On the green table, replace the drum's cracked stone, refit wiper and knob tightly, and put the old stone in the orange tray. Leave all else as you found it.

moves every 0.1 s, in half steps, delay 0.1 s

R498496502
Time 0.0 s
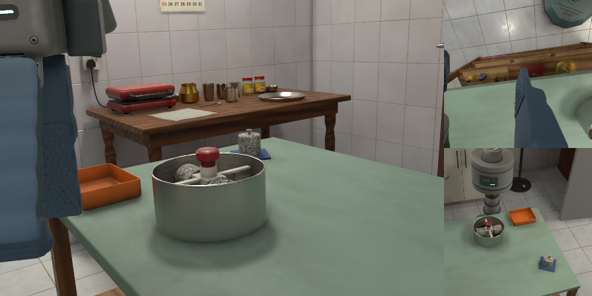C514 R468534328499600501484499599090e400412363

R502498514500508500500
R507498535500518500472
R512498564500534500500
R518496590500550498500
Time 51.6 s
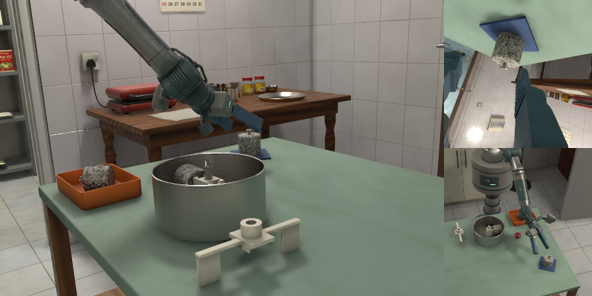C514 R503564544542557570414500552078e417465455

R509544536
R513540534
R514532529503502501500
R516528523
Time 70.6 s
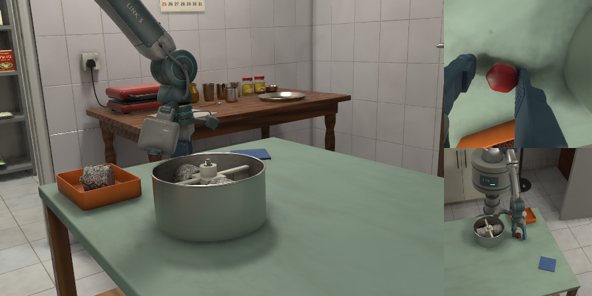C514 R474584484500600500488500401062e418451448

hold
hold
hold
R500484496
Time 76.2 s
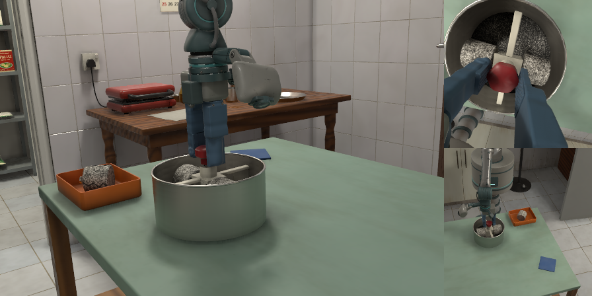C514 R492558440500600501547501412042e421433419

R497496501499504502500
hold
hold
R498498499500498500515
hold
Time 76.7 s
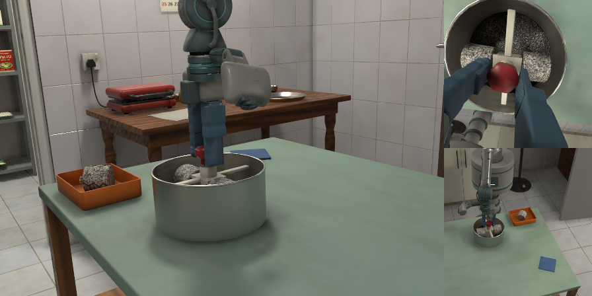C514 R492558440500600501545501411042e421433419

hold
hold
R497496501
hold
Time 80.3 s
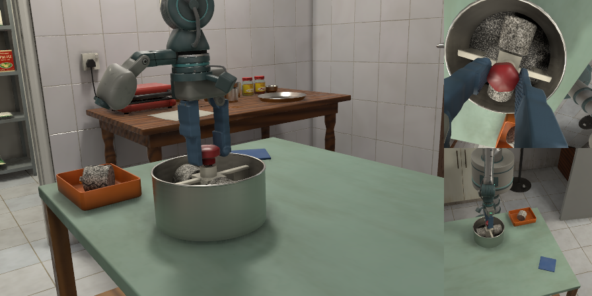C514 R485558442500600499410500456042e417429421

R498498523503620499500
R503498523504620497500
R508498521504620496500
R513498519503620497500
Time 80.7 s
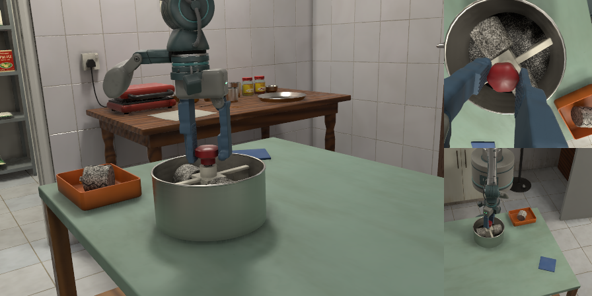C514 R485558447499600498410500543042e418430424

R516498514502620496500
R518498510501620496500
R520498506500620496500
R521498501501620496500
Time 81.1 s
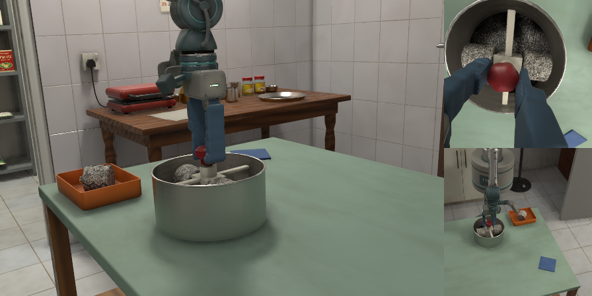C514 R488558450498600499477500597042e420434425

R521498496500620496500
R519498490500620496500
R516498486497620499500
R513498483497620499500
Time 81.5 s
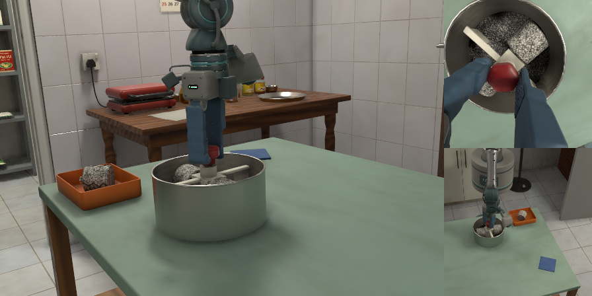C514 R493558449499600501562500578042e421436423

R509498480499620499500
R504498479498620499500
R499498478497620501500
R494498479500620502500
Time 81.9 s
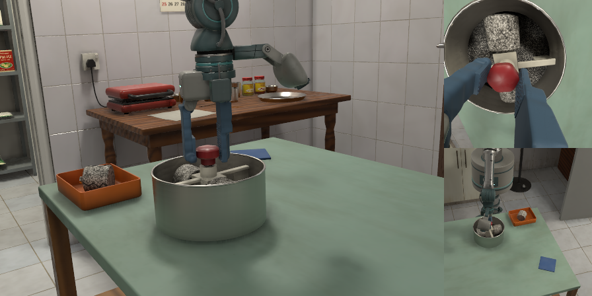C514 R495558444500600501600500500042e422435421

R490498479500620502500
R485498482501620502500
R483498487499612503500
R487498493500570503500
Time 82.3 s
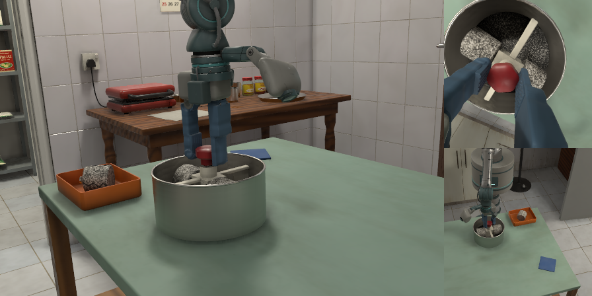C514 R493558440501600500563499422042e421433419

R494498498501526503500
hold
hold
R497498501502500501515
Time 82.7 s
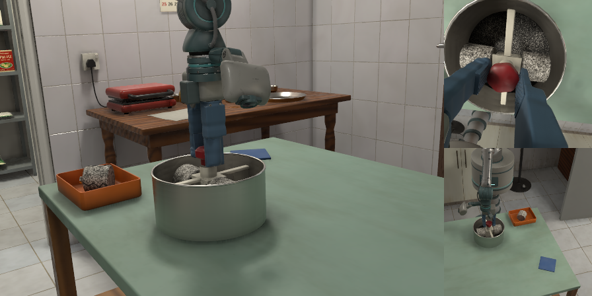C514 R492558440500600499545499411042e421433419

hold
hold
hold
R499498502502490501500
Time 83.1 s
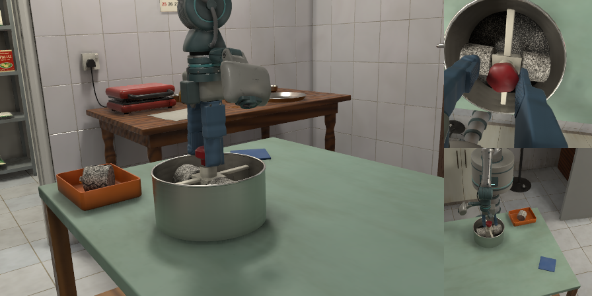C514 R492558440500600500545500411057e421433419

R510496503500448500500
R521496507500404500500
R520498514500382500500
R513498520500380500500
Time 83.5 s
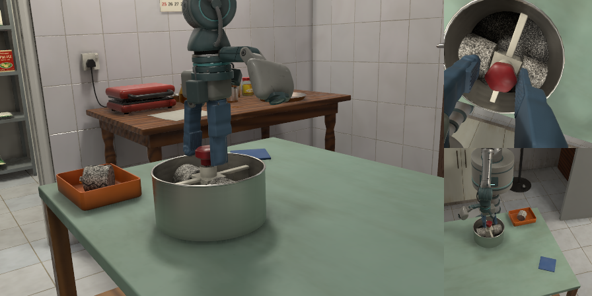C514 R495558441499600500581501441057e423436420

R505496525500380500500
R500496527499380498500
R492496527500380498500
R486496526500380500500
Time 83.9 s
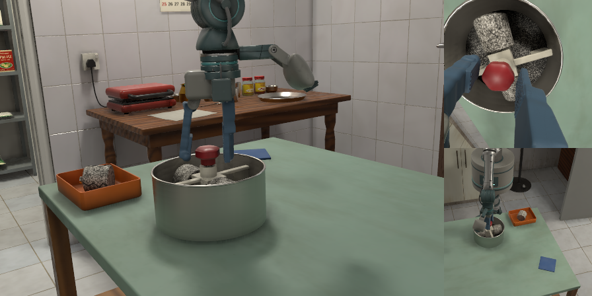C514 R496558446500600499596501527057e422437423

R481498520500380500500
R477498516502380501500
R473496511501380501500
R472496507500380500500
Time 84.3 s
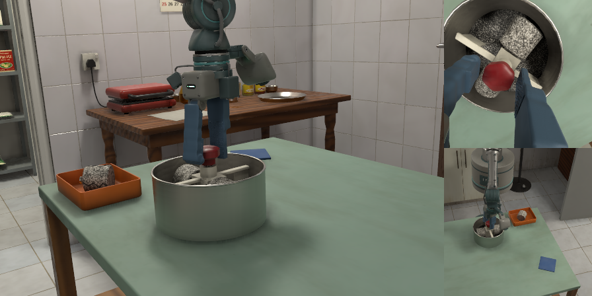C514 R492558451500600499539501592057e420435425

R470498498500380500500
R469498492500380500500
R472498485500380502500
R475496481499380502500
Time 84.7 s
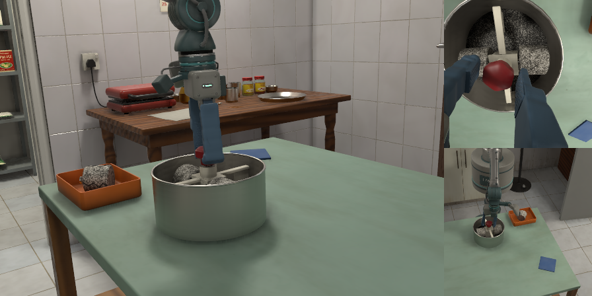C514 R486558451501600500452501588057e417430425

R480498476499380502500
R484498474499380501500
R493496472498380501500
R498496471498380501500
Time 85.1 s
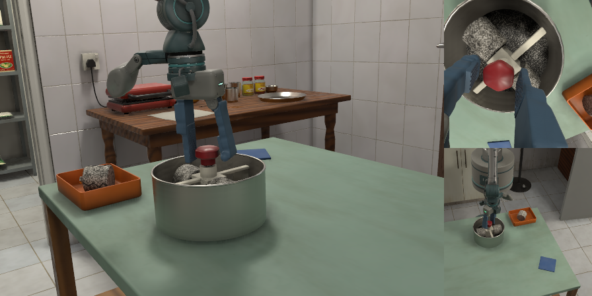C514 R483558446500600500401500517057e417428422

R509498473498380500500
R516498478498388500468
R512498488498428499500
hold
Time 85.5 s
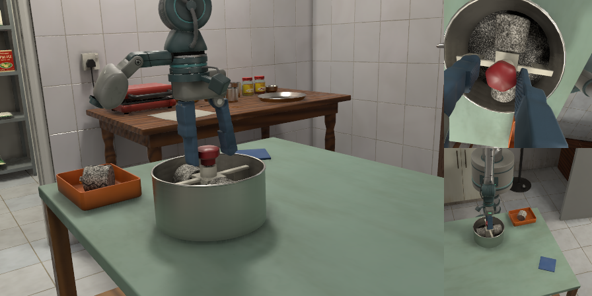C514 R485558441500600500421500438057e418429420

hold
hold
hold
R496498502500508500500
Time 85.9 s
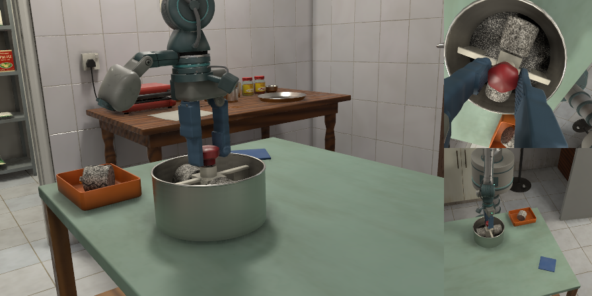C514 R486558441500600500424500435042e418429420

R493498508500550500500
R492498516502594501500
R493498522503616499500
R498498523503620499500
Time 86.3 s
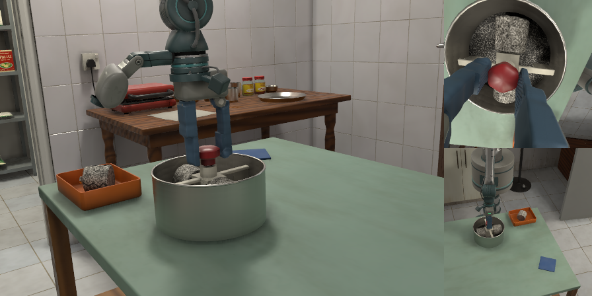C514 R484558443500600499403500477042e417429422

R503498523504620500500
R508498521504620500500
R513498519503620497500
R517498516503620498500
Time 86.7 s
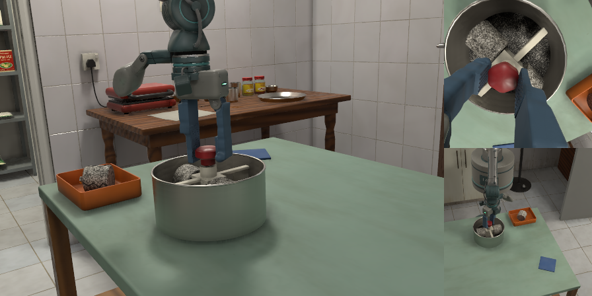C514 R485558448499600498422501562042e418431424

R518498510503618497500
R520498506503618495500
R521498501501620496500
R521498497500620496500
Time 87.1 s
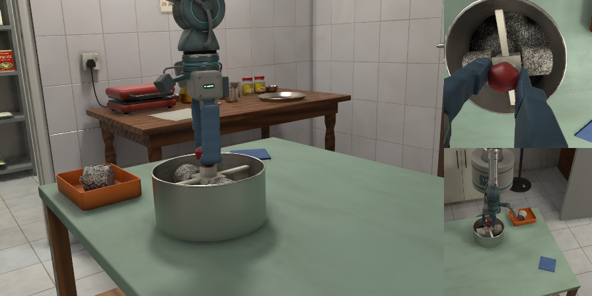C514 R489558450499600499499501600042e420434425

R519498492502620496500
R517498488501620496500
R513498483501620497500
R509498480500620497500
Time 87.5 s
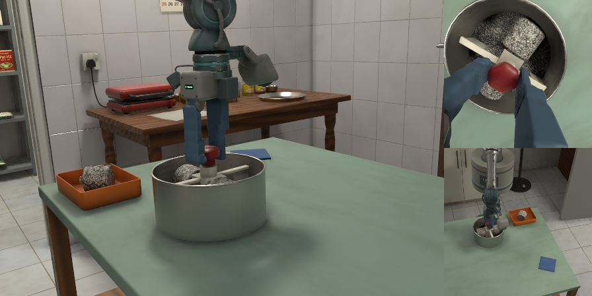C514 R494558448498600500578501563042e422437423

R504498479499620497500
R499498478499620497500
R495498479498622498500
R490498479500622498500
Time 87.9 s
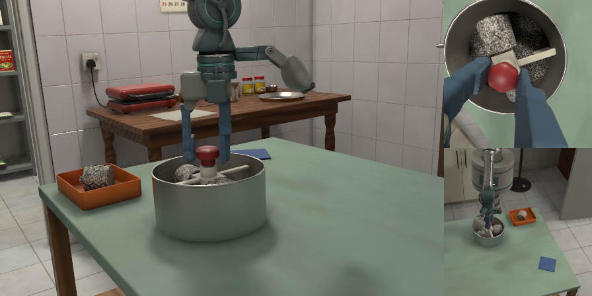C514 R495558443499600501598502479042e422436420

R485498482499620498500
R484498486497612499500
R489498491497570500500
hold
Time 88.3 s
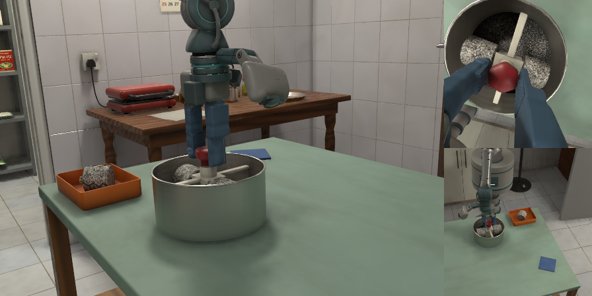C514 R492558440500600501549501413042e421433419

hold
R498498499498500499500
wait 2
R498498499498500499515
hold
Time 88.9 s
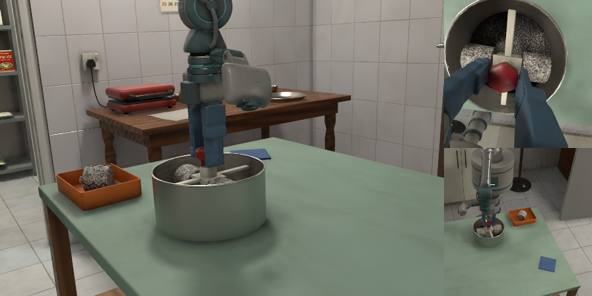C514 R492558440500600501546501411042e421433419

hold
hold
hold
hold
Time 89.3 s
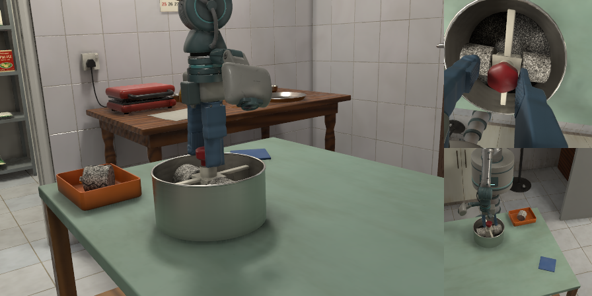C514 R492558440500600500546500411057e421433419

R499498502500492500500
R510496503500450500500
R520496506500406500500
R521498512500382500500
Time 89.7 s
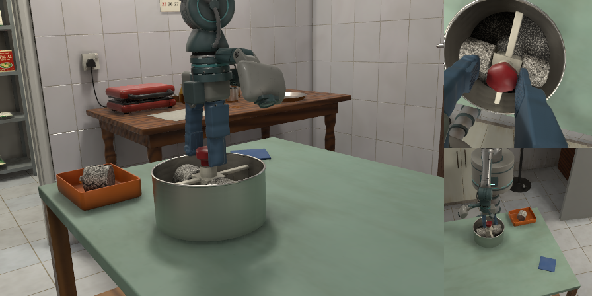C514 R494558440499600500574501432057e422435419

R513498520500378500500
R505496525499380498500
R500496527499380498500
R492496527500380500500
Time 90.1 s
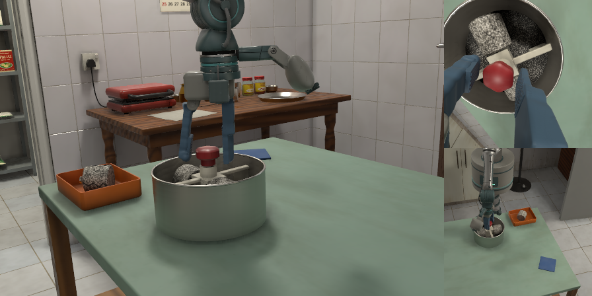C514 R496558446499600499599501516057e423437422

R486498526500380500500
R481498520500380500500
R477496516500380500500
R474496513501380501500
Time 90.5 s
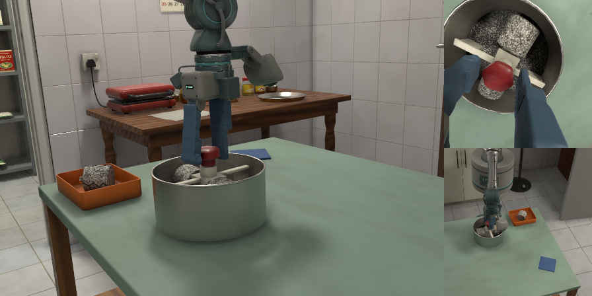C514 R493558450500600499549501587057e421436425

R472498507501380502500
R470498498500380500500
R469496492500380500500
R472496485500380502500
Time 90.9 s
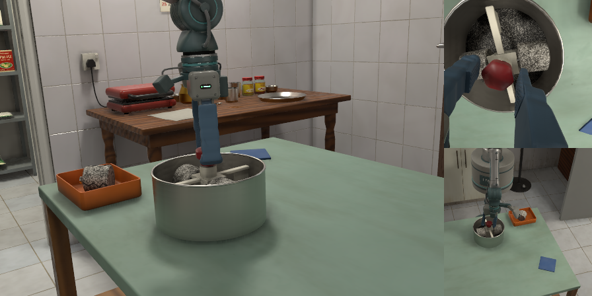C514 R487558451501600499462501592057e418432425

R475498481499380502500
R480498476499380502500
R485498474499380501500
R493496470498380501500
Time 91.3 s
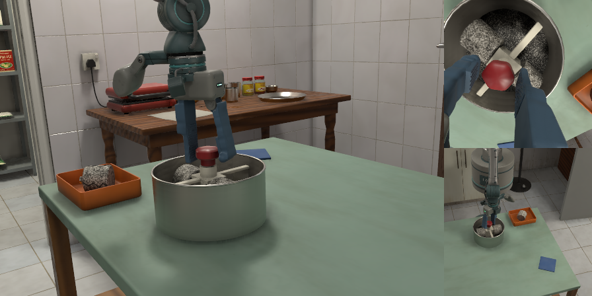C514 R483558447501600500404501528057e417428423

R498498470498380501500
R509498474498380500500
R516498480498388500468
R511498489498430499500
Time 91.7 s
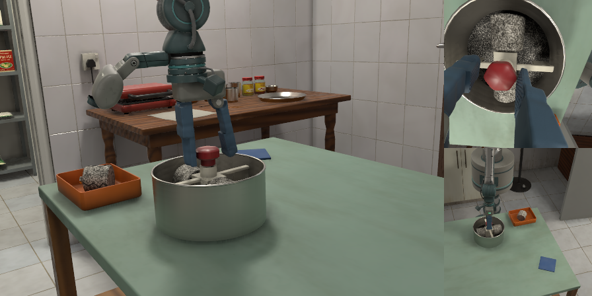C514 R485558441500600501417501444057e418428420

R503496495500474500500
R498496499
R497496500500510500500
R493496508500552500500
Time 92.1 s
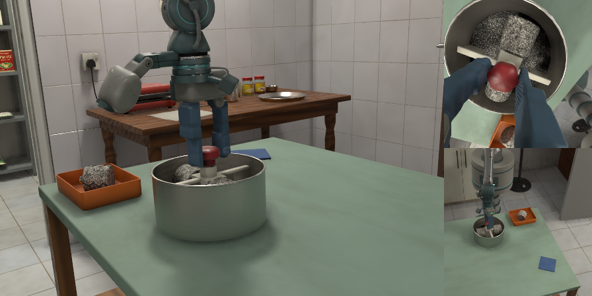C514 R485558441500600501423501436042e418429420

R493496515500596500500
R494496520500616500500
R499496521502620501500
R503496521504620501500
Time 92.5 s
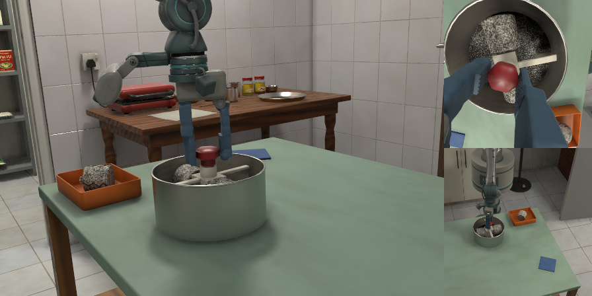C514 R484558445500600499401500510042e417429423

R508498519504620500500
R512498517504620499500
R516498514503620498500
R518498510503620497500
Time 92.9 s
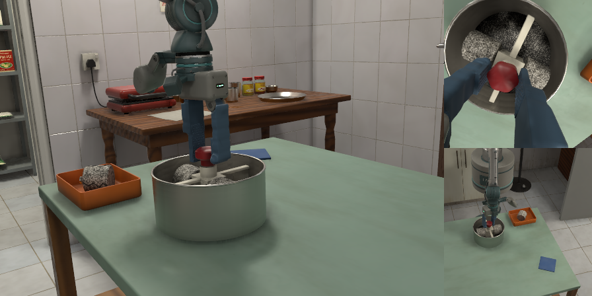C514 R487558449499600498446501584042e419432425

R520498506502620497500
R519498500501620496500
R519498496502620496500
R517498490502620496500
